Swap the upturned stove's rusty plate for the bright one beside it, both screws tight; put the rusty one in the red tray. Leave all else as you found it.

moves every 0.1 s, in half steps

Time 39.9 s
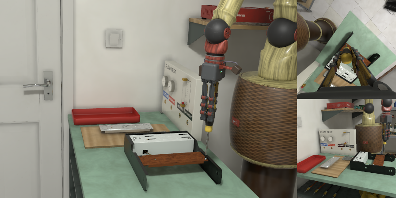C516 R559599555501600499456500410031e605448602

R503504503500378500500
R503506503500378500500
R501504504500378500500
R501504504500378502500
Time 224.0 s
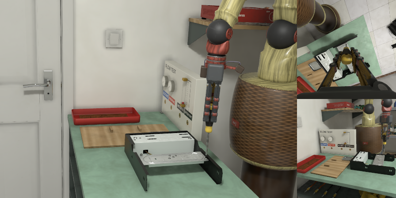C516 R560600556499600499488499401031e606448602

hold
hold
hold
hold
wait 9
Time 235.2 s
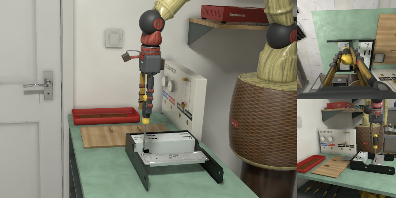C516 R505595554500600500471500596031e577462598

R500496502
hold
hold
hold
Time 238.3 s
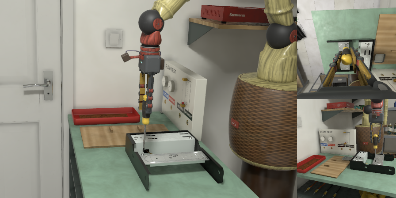C516 R505595553500600500471500596031e577462598

hold
hold
hold
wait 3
R501498506500512500500
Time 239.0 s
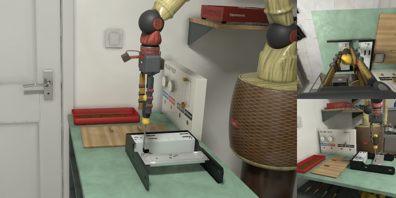C516 R505595553500600500471500596031e577462598

R499500506500528498500
R498502509501544498500
R496502509501556498500
R496502511503560497500
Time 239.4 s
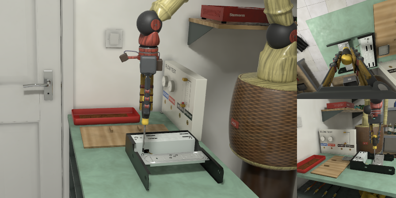C516 R504596554502600501500499600031e576463598

R496502511503556497500
R498504509501544498500
R499506506502530500500
R501510506502516500500
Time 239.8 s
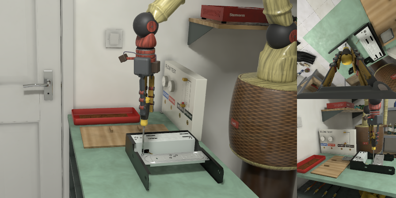C516 R504597556504600501531498595031e574465598

R503512503500512500500
R503508503498548500500
R501504504500590502500
R501504504500612502500
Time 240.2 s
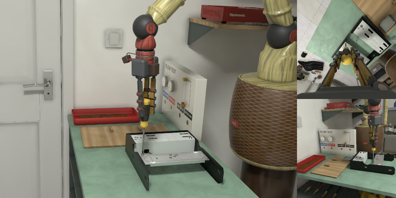C516 R504599556505600500564497577031e573465598

R501504504500618502500
R501504504500618502500
R501504506500618502500
R503504505500618502500
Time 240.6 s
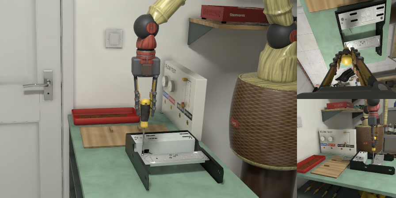C516 R504599556503600496600497503031e573465600

R503504505500618502500
R503504503500618500500
R503504503500618500500
R503504503502618500500
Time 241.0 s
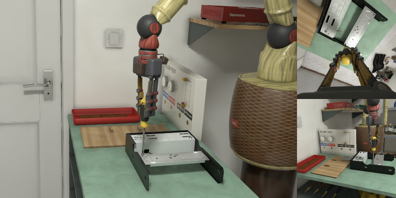C516 R504599556500600495567497426031e575463600

R503504503500618500500
R505504505500618502500
R505504505500618502500
R503504503500618500500
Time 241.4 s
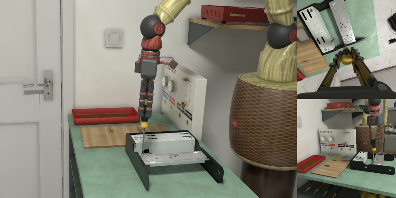C516 R504599556496600497488497401031e576462599

R503504503500618500500
R503504503500618500500
R503504503500618500500
R503504503500618500500
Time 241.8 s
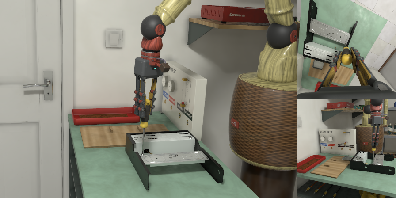C516 R504599556496600501417497444031e576463598

R503504503500618500500
R505504503498618500500
R505504503499618502500
R503504503500618502500
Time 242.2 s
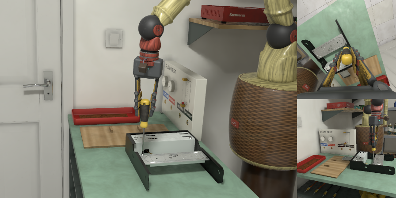C516 R504599556498600504401497516031e575464597

R503504503500610500500
R501504504498570500500
R503504503
hold
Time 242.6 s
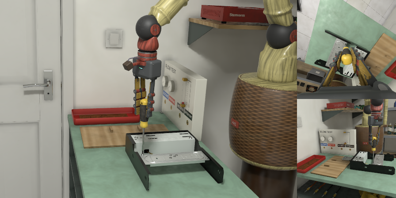C516 R503599556501600505430497571031e574465597

hold
R502504501500500500500
hold
R503504503
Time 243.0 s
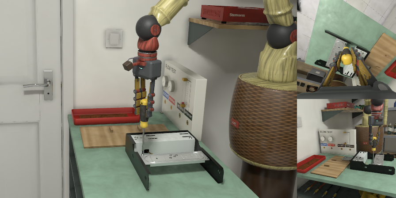C516 R503599556501600505430497571031e574466596

hold
hold
hold
hold
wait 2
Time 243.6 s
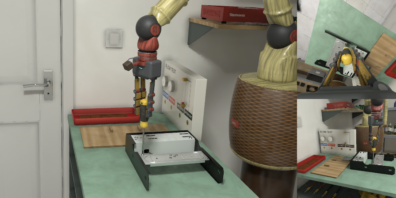C516 R503599556501600505430497571031e574465596

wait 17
R503494503
R503484503500492500500
R503482503500452500500
R503488503500408500500
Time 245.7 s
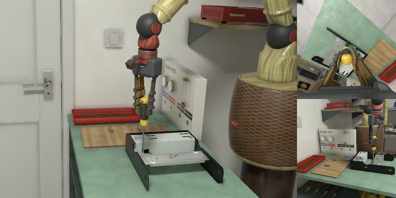C516 R503598556499600505415497553031e575464597

R505494503498384500500
R503494503498382500500
R503496503500382500500
R501496504500382500500
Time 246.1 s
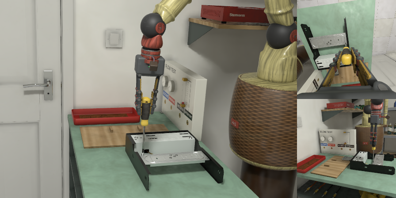C516 R504597556496600503402497481031e577462598

R500496502500380498500
R501494504500380498500
R501496504500380500500
R501496504500382500500
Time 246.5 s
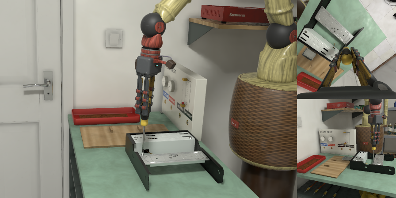C516 R504597556496600499462497408031e577461599

R503496503500382500500
R501496504500380500500
R501496504500380500500
R501496504500380500500
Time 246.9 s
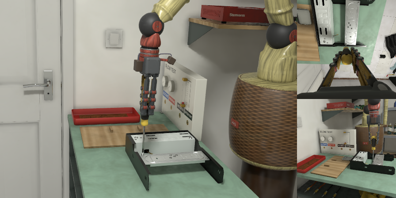C516 R504597556498600496546497411031e576462600

R500496502498380500500
R501496504500380500500
R501496504500380500500
R502496501500380500500
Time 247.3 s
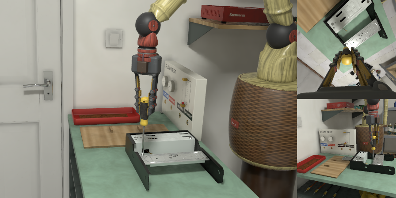C516 R503597556502600496595497468031e575463600

R502496501500382500500
R500496502500382500500
R501496504500380500500
R501498504500388500500
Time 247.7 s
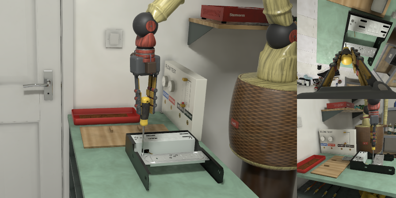C516 R503597556504600499586497552031e574464599

R503508503500430500500
R502516501500482500500
R502512501498544500500
R503506503500592502500
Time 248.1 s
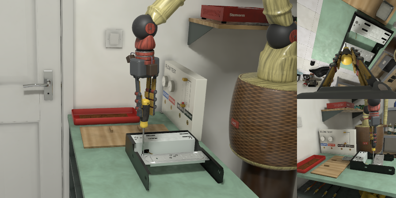C516 R503599556505600499581497559031e572466598

R503504505500614502500
R503504505500620500500
R501504504500622500500
R503506503500622502500
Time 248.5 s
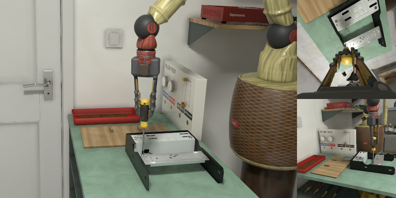C516 R503599556503600496599497488031e573464600

R503506503500622502500
R503506505499622502500
R503506505499622502500
R503504503500622502500
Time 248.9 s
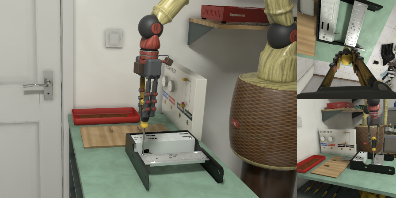C516 R504599556498600496545497411031e575463600

R503504503500622500500
R503506503500620500500
R503506503500620502500
R503506503500622502500
